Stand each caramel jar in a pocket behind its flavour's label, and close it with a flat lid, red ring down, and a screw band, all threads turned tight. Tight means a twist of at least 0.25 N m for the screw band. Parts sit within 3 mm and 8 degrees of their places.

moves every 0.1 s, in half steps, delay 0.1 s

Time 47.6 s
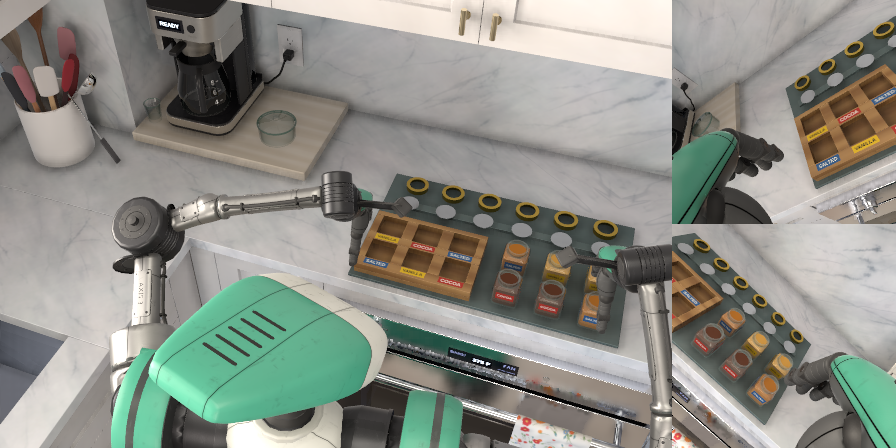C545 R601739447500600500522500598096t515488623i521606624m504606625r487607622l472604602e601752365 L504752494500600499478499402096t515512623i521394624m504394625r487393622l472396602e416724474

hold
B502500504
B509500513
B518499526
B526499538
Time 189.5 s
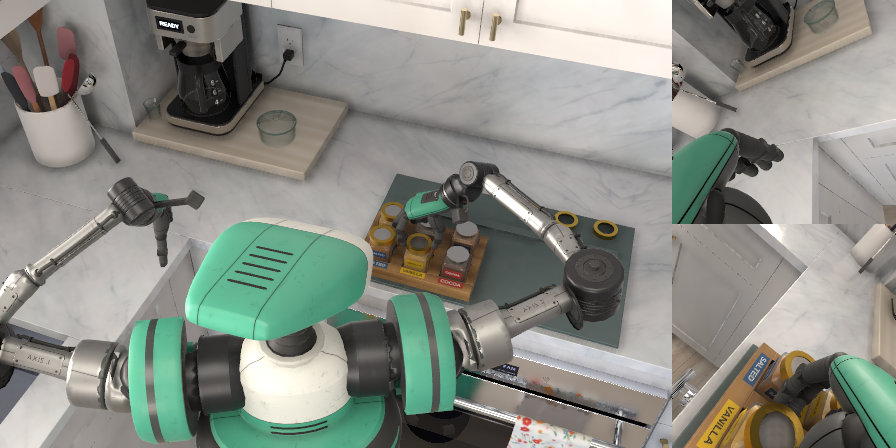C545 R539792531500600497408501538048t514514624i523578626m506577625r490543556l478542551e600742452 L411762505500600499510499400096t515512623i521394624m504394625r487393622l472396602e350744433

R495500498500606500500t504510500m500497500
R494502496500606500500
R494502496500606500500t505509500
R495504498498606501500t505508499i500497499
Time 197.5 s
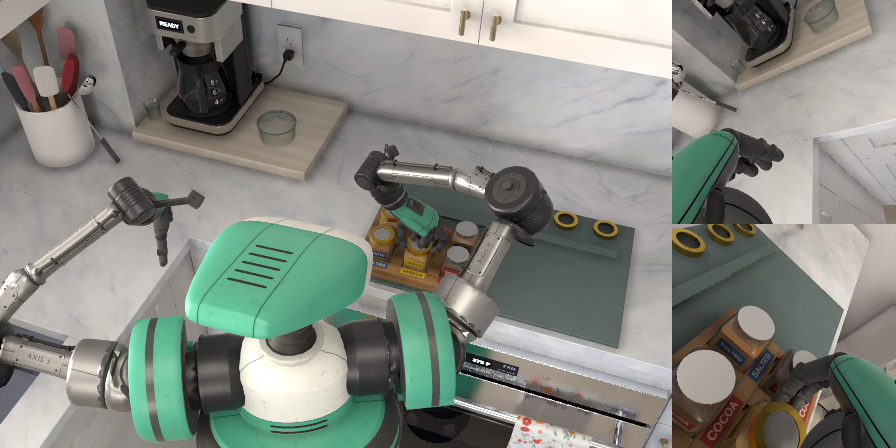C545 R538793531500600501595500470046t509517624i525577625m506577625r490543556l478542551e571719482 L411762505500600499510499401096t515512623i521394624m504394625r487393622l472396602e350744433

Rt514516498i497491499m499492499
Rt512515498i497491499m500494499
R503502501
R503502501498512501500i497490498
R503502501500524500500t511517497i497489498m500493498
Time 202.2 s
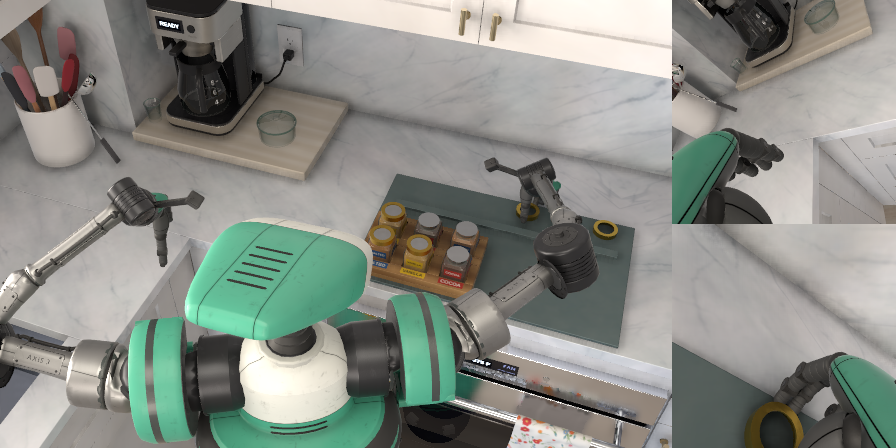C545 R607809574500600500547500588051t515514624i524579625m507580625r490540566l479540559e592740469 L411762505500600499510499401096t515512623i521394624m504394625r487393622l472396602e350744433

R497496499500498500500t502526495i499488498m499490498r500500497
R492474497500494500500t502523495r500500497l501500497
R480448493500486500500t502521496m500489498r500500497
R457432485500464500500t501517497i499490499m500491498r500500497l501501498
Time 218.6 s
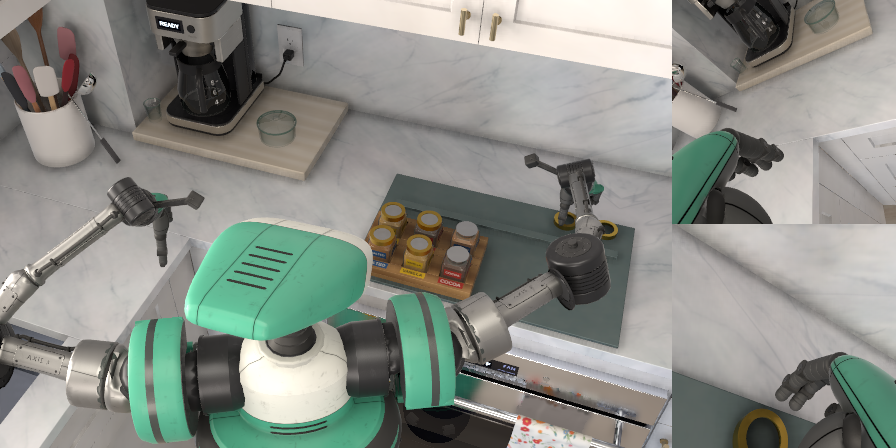C545 R628804565500600500558500581061t515509624i524585625m506585625r490540566l479539559e596740463 L411762505500600499510499401096t515512623i521394624m504394625r487393622l472396602e350744433

R502526499t500502500r501500500
R499512498t500505500i500495500m500495500
R499504498t500504500
R500500500i500495500m500495500
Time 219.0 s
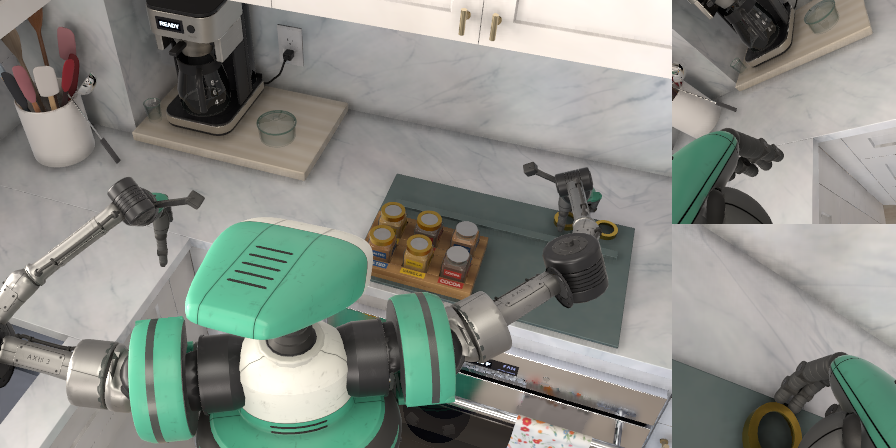C545 R628809566500600500558500581052t515513624i524580626m506581625r491540566l479539559e595741464 L411762505500600499510499401096t515512623i521394624m504394625r487393622l472396602e350744433

Rt500509499i500496499m500497499r499500499l500500499
Rt501519497i499491499m500493498r499500497l500500498
R497496499t502525495i499489498m500491497l501500497
R487476494500496500500t502520497i499490499m500492499r500500497
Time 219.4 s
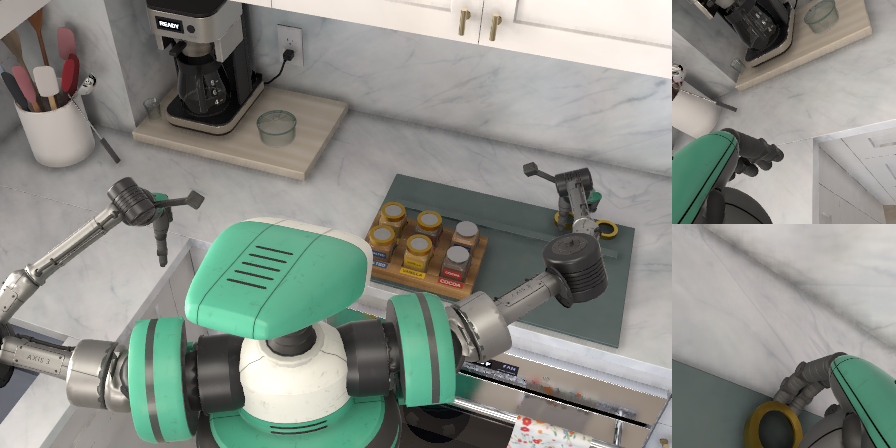C545 R629809566500600500558500581047t515516624i524579625m506578625r490540564l479539558e595741464 L411762505500600499510499401096t515512623i521394624m504394625r487393622l472396602e350744433

R473454485500488500500t501518497i499489499m500491499r500500497l501501497
R446440472500468500500t501515498i499491499m500493499
R424440459500444500500t501512498i499493499m500495499r500500497l500500498
R418450455500422500500t501509499i499494499m500496499r500501497l500500498
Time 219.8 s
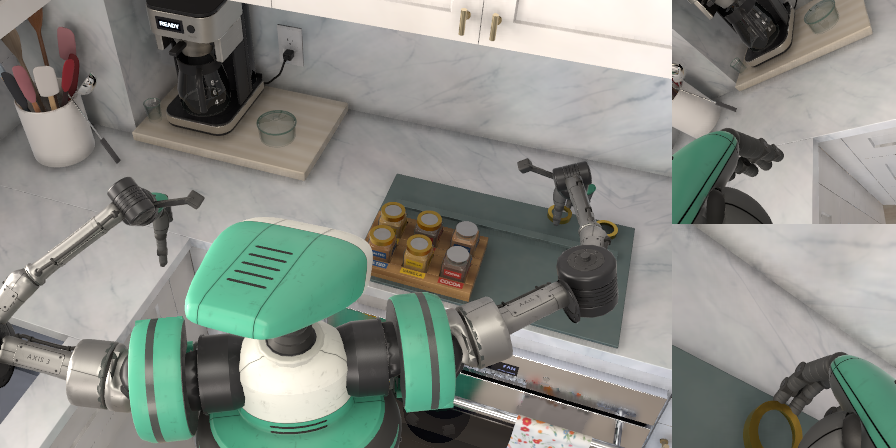C545 R621799561501600500545499589047t515516624i524579625m506578625r490540561l479540555e599741457 L411762505500600499510499401096t515512623i521394624m504394625r487393622l472396602e350744433

R422462456500408500500t501507499i499495499m500497499l500500498
R428472460501402502500t501506500i499496500m500498500r500501498l500501498
R434476464499400503500r500501499l500501499
R439478466498400501500t501508499i500495500m500497500
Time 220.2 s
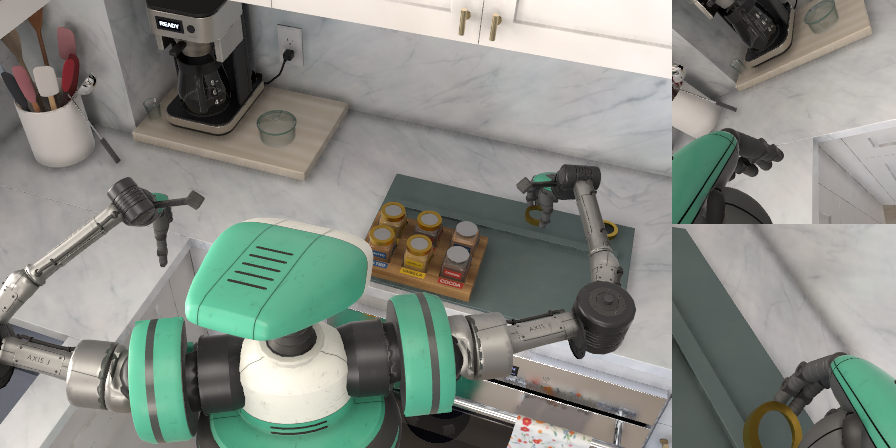C545 R605792552501600501482500598048t515515625i524579625m506578625r490541558l479540552e603751445 L411762505500600499510499401096t515512623i521394624m504394625r487393622l472396602e350744433

R441480465500402500500r500501499l500501500
R442482467499402503500e492464533
R444484466499402503500e485462545
R442486467499400503500t500507499
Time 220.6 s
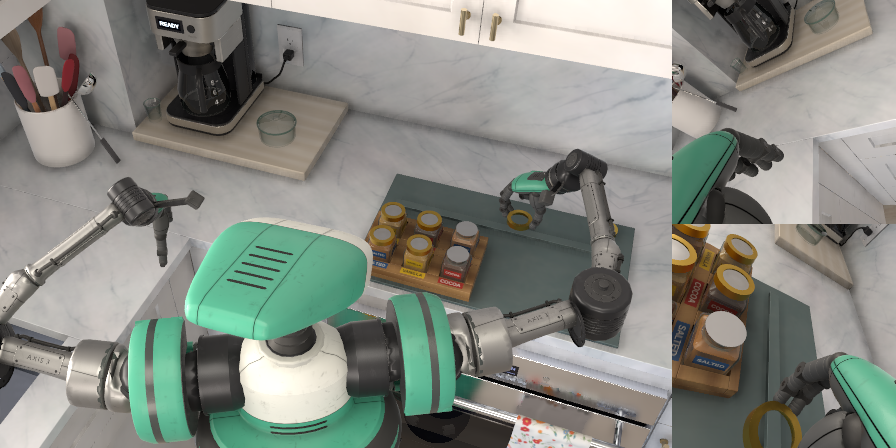C545 R593788545501600500422500563048t515516624i524579625m506578625r490542557l478541552e602746449 L411762505500600499510499401096t515512623i521394624m504394625r487393622l472396602e350744433

R440486468498400501500
R437486465498402501500
R431488463498402501500
R425488457499402503500
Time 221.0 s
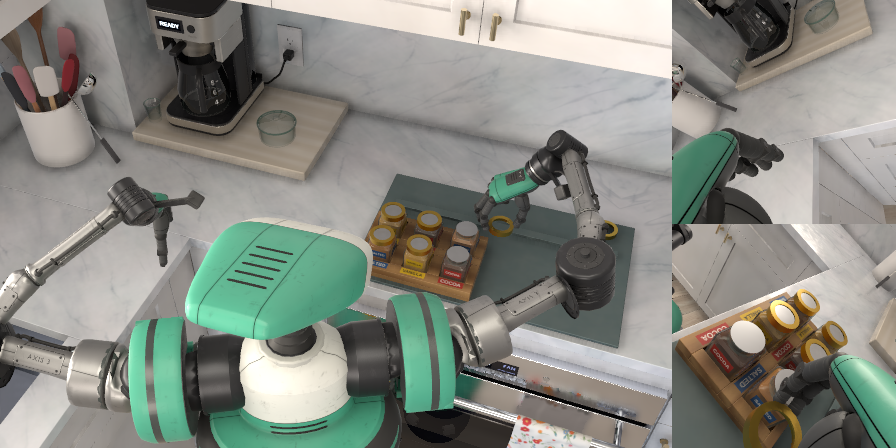C545 R579785537501600501401501488048t515515624i524579625m506578625r490542557l478541552e596737461 L411762505500600499510499401096t515512623i521394624m504394625r487393622l472396602e350744433

R418488455499404503500
R417492453498422501500
R423498458498444501500
R439504466499468503500
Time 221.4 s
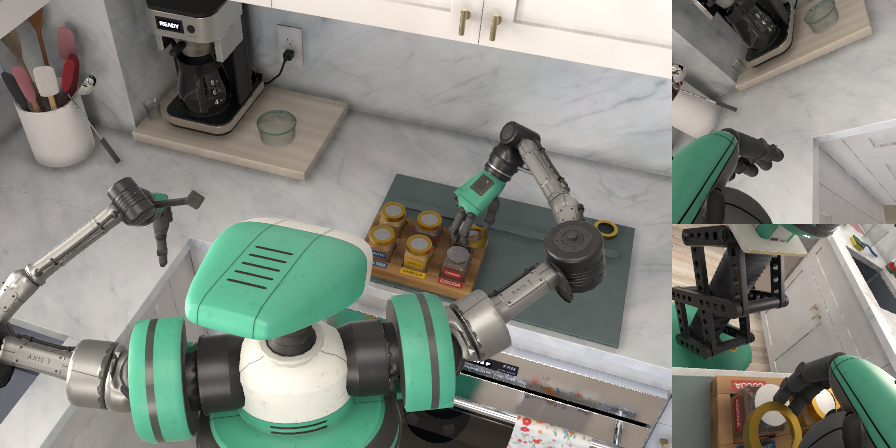C545 R565784528501600501420501440048t515515624i524579625m506578625r490542557l478541552e594734464 L411762505500600499510499401096t515512623i521394624m504394625r487393622l472396602e350744433

R458510476499486503500
R480508487498496501500
hold
hold
